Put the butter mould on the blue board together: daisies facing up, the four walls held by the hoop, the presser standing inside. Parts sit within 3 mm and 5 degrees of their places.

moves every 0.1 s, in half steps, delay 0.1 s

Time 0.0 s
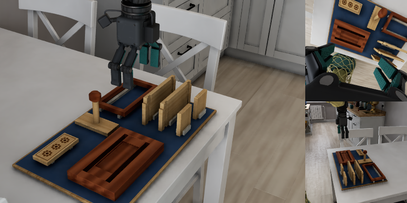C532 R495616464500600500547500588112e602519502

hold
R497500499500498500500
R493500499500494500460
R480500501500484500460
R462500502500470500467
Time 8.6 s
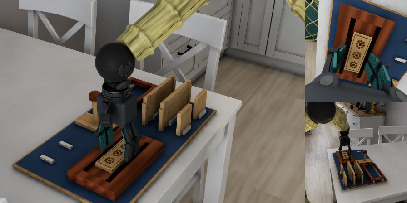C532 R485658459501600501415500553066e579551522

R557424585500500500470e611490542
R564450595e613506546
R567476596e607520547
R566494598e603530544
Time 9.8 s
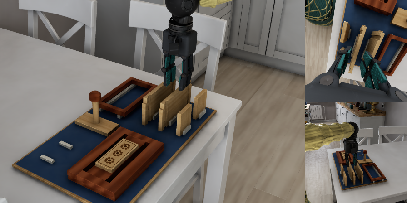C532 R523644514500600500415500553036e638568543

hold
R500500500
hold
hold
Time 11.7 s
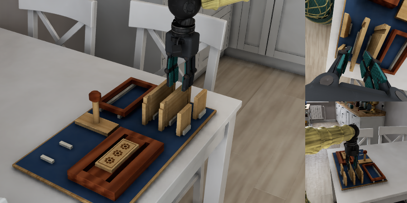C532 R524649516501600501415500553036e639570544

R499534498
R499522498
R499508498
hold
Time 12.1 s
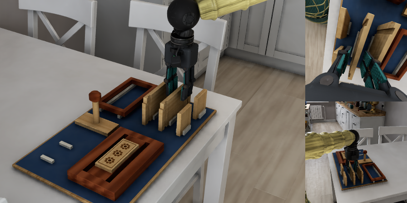C532 R524655516501600500415500553036e638572545

R500500500500500500464
hold
hold
hold
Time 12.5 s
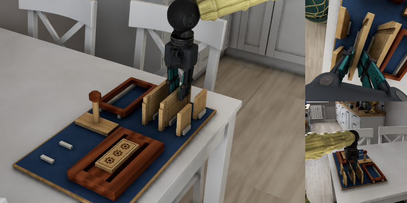C532 R524655516501600500415500553011e638572545

hold
hold
R501486497
R499468498
R499442498
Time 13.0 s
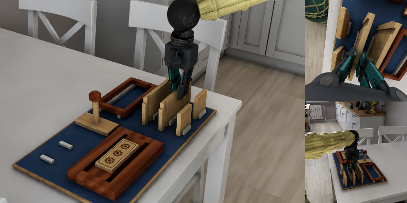C532 R524653516501600500415500553012e639571544

R496428493
R480444475e481474490
R457472453498500501500
R433492427
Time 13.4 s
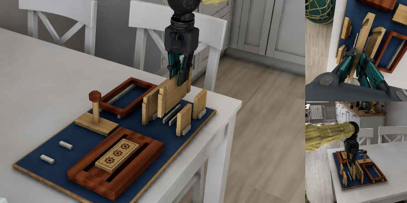C532 R521642512500600500415500553012e634565542

R419496408e395450474
R410498396498500501500e381456469
R407500398497500504500e383460463
R408498397e386466457
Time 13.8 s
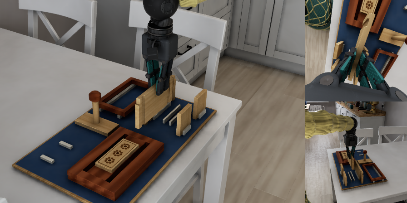C532 R506641496501600500415501553012e616557537

R411498398497500504500e389472453
R414504403496500502500e392480451
R421508413e403488454
R446520438
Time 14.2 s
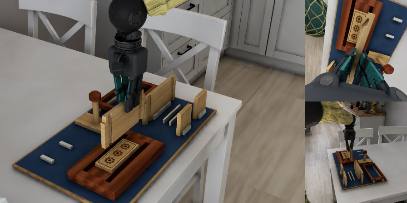C532 R487641474500600498415501553012e591550527

R470526466497500504500
R487518489
R497506499
R500500500500500500500
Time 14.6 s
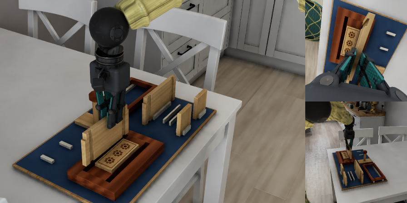C532 R479646465498600497415500553012e580550522

hold
hold
hold
hold
hold
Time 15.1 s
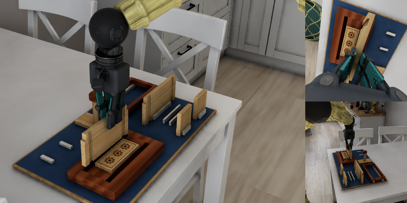C532 R479646465498600497415500552012e580550522

R500504500
R500508500
R500510500
R500508500
R500506500
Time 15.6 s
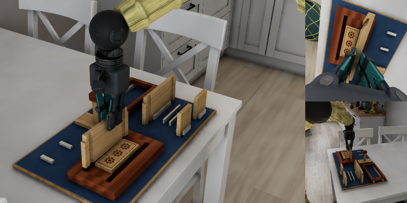C532 R479648465499600497415500552012e580551522

R500506500
R500506500
R501506502
R503506501
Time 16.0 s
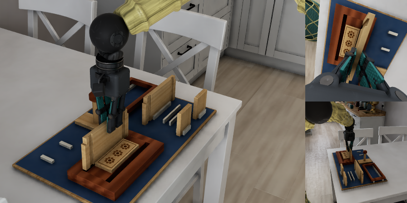C532 R479649466499600497415500552012e579551522

R502506499
R499510498504500498500
R497512495507500496500
R497510495
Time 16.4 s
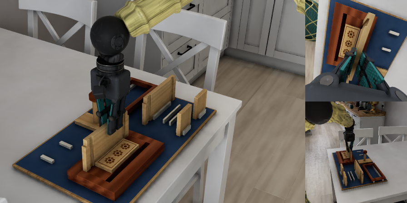C532 R479651466499600498415500552012e579551522

R498504496502500499500
hold
hold
R500502500500500500518
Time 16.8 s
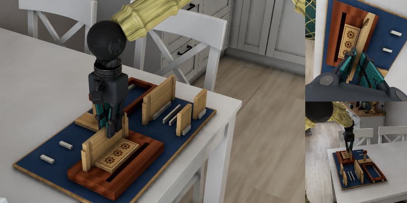C532 R479652465500600500415500553012e576551520

hold
hold
hold
hold
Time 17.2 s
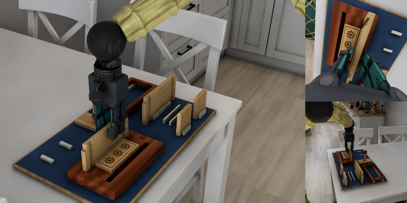C532 R479653465500600500415500553030e576551520

hold
hold
hold
R500488500e503502505
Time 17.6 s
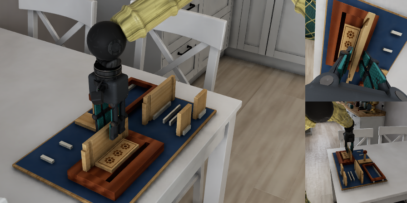C532 R479653465500600500415500553030e576551520

R501474502
R506450511
R515430524500500500506
R532436551e566492526
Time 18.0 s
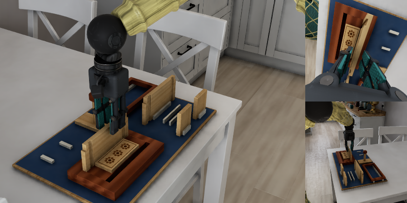C532 R479647466500600500415500552030e579549521

R548458581e584508541
R557484599e591520547
R560494604e591526547
R563500605e592530544
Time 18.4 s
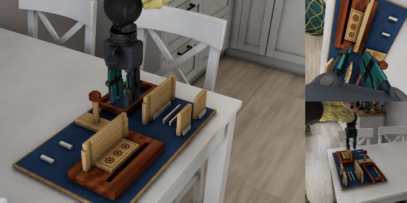C532 R488637482500600500415500553036e596550528

R564500606e592532539
R564502606e590536536
R560502604e585538532
R556510597e573538527
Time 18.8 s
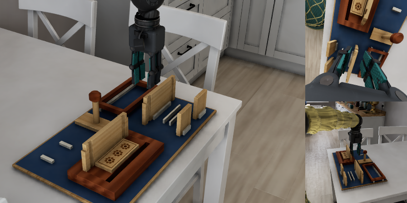C532 R503637507500600500415500553036e621559539

R547520584e561538521
R532532555
R517536527
R505524509
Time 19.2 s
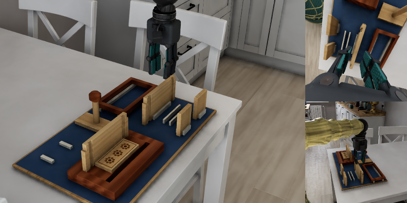C532 R512642523500600500415500553036e630566542

R500510500
hold
hold
hold
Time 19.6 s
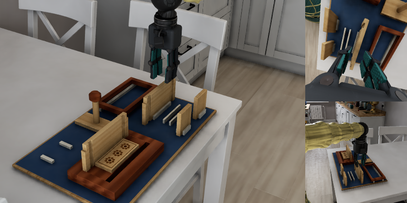C532 R512644523500600500415500553036e630566543

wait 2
R500504500
R500512500
R500526500
R499538498
R499542498
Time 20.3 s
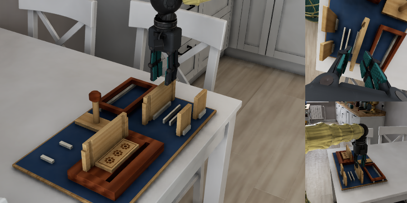C532 R512647523500600500415500553036e629567543

R500536500e495516507
R500522500
R500510500
hold
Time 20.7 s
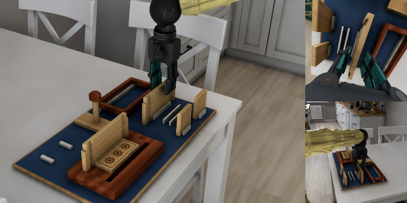C532 R512655523500600500415500552036e628569544

R501500497
R501500497500500500464
R500500500
hold
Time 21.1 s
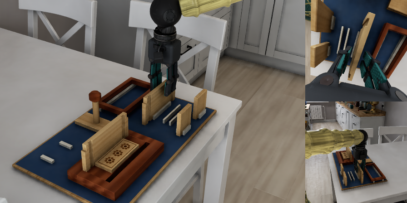C532 R512655523500600500415500552035e628570544

hold
hold
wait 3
R499490498
R501474497
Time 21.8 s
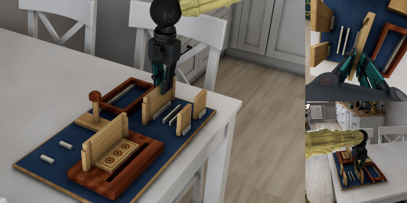C532 R512655523500600500415500552012e628569544

R500438496500502500500
R498404492500506500500e511470487
R494390480500522500500e504460482
R488398465500538500500e494450476
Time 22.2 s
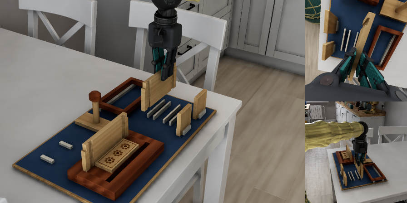C532 R512640522500600500417500556012e630566542

R484428449500556500500e480446472
R480460438500570500500e473448471
R477486433498578501500e466450471
R477498431498580501500e465452469
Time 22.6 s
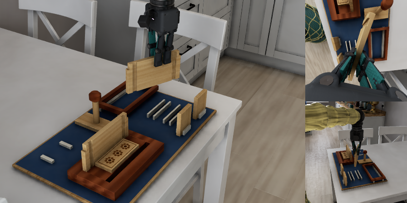C532 R508627509500600501457499590012e625552535

R477498431498580501500e465450464
R477498431498580501500e463448461
R477498433499582503500e463444456
R479498432499582503500e462442450
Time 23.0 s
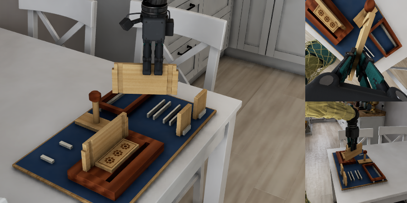C532 R504627497499600500508500600012e618543529

R479498432499580503500e461442444
R477498431500580500500e458442439
R477498431500580500500e456440431
R477496433501580502500e458440425
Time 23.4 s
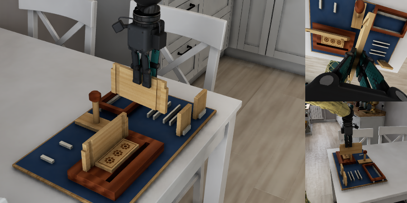C532 R499628482499600502564499577012e609530517

R479496432501580502500e459440420
R479498432498580501500e456442414
R477498431500580500500e456444406
R477500433501580502500e456450401
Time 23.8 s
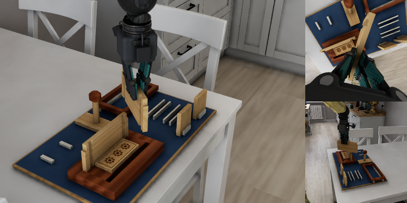C532 R494627467500600502596499527012e599517499

R479508432501580502500e454456398
R480524433500578500500e448466399
R480552442500568500500e437482409
R484576454500556500500e431496426
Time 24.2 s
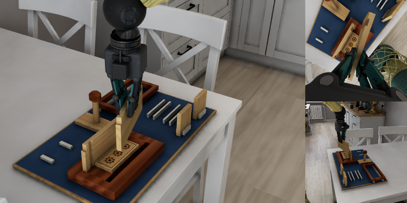C532 R489633452502600504593500463012e585507472

R491576471500536500500e440506453
R497558486500518500500e457510475
R500532496e480508493
Re495502498
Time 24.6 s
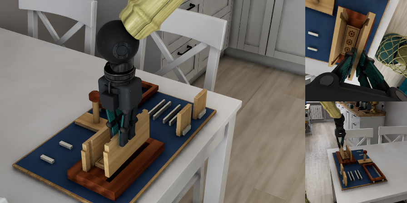C532 R488646448503600503585499447012e576508465

hold
hold
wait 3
R501504502500502500500
R502508504
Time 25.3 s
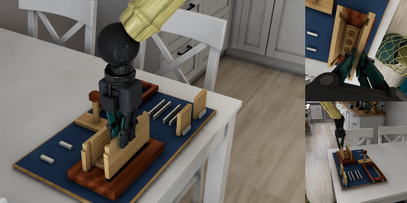C532 R488646448502600503585500448012e575509465

R501510502
R501508502499500498500
R500508500
R500508500
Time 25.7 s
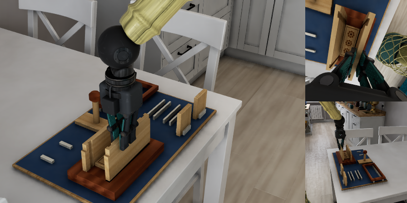C532 R488648448503600503585499447012e574509465

R498506496
R497504495
R498506496
R499508498
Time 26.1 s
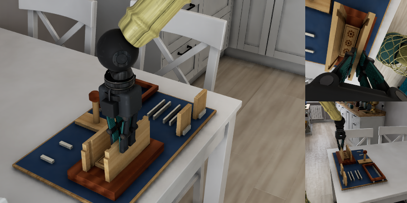C532 R488650448503600503585499447012e572510465

R501510502497500504500
R503510505494500506500
R503508505e505508527
R501506502
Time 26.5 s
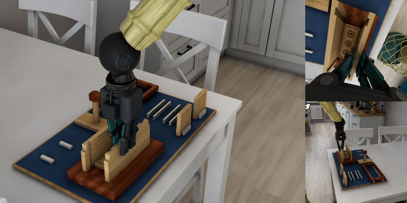C532 R488652448501600501585499447012e572511467

hold
hold
hold
R500502500499500498518
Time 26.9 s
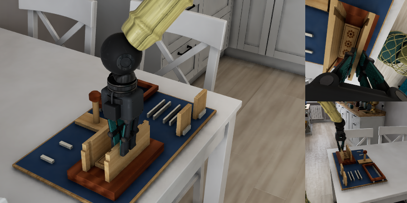C532 R488653449501600500585499447012e572511468

hold
hold
R500500500
hold
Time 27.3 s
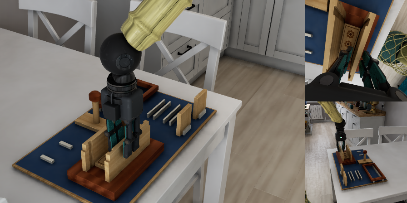C532 R488653449501600500585499447030e572512469

hold
hold
hold
hold
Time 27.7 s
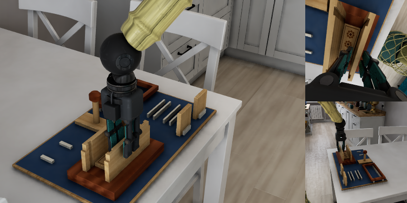C532 R488653449501600500585499447030e572512469

hold
hold
hold
hold
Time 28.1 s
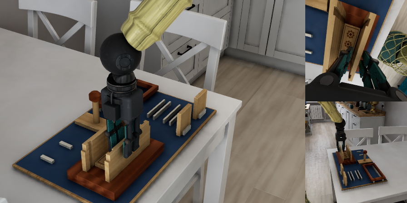C532 R488653449501600500585499447030e572512469

hold
hold
hold
hold
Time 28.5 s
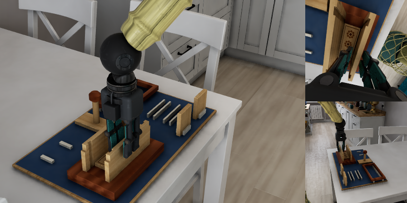C532 R488653449501600500585499447030e572512469

hold
hold
hold
hold
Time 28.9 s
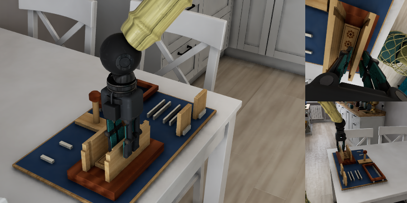C532 R488653449501600500585499447030e572512469

hold
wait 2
R500498500
R500488500
R502476499
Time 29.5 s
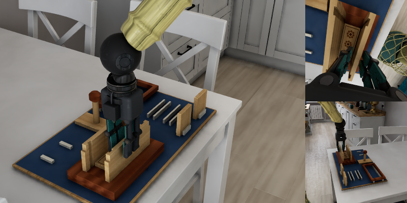C532 R488653449501600500585499447030e573511469

R503460501
R506450508500500500504e538484507
R523462526e546486518
R542484548e550490530
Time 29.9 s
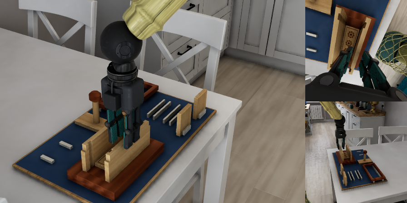C532 R489645449501600500585499447030e578509469

R558498571e561492542
R572500584e572494550
R578500590503500501500e582496551
R579500592e583500549
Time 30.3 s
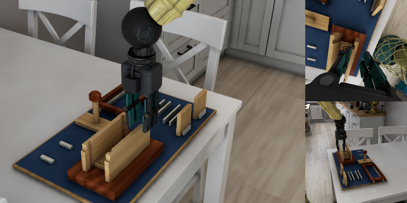C532 R500643463501600499585499447034e591507478

R579500592e584502546
R576500591e582506542
R570506583502498499500e572508536
R560514570e555510531
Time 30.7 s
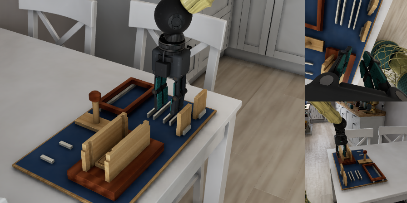C532 R517643483500600500585500447034e610508489

R538522545
R519524524
R506518508
hold
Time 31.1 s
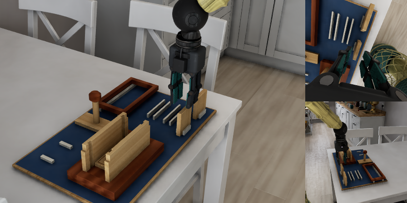C532 R527648494500600500585500448034e617510494

R500500500
hold
hold
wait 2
R500504500
